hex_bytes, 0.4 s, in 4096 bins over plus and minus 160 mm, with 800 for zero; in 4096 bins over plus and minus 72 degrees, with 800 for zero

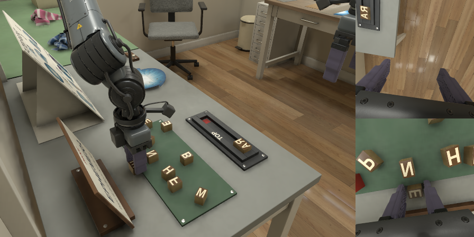R -104 479 484, 0 100 0, 54 0 -84, 37. L 380 279 578, 0 100 0, 84 0 55, 94. Camera 1305, 0 58 81, 100 0 0

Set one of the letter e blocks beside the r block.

804802806800800800FFF800800800800800800000
